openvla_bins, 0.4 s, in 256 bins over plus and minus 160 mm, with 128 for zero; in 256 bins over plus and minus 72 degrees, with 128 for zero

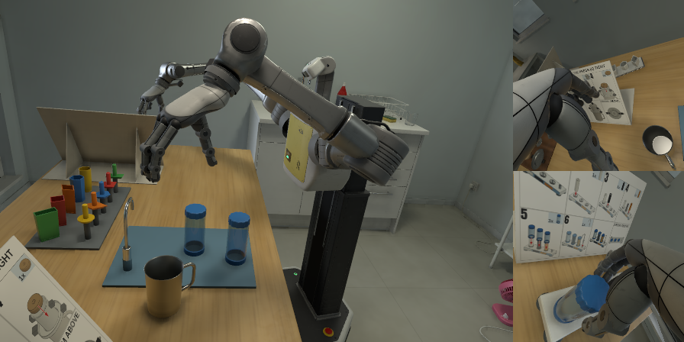R -481 -248 1566, -10 91 40, -67 24 -71, 66, tips 12 9 134, 25 92 135, 7 92 135, -11 43 71. L -134 -13 605, -10 92 39, 75 -18 64, 104, tips 9 10 133, 25 -112 135, 6 -113 135, -11 -113 131. Base. Camera 601, 10 -92 -39

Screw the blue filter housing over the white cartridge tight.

128 129 128 136 54 97 163 128 128 128 128 128 128 128 128 128 128 128 128 128 128 128 128 128 128 255 128 128 128 128 128 128 128 128 128 128 128 128 128 128 128
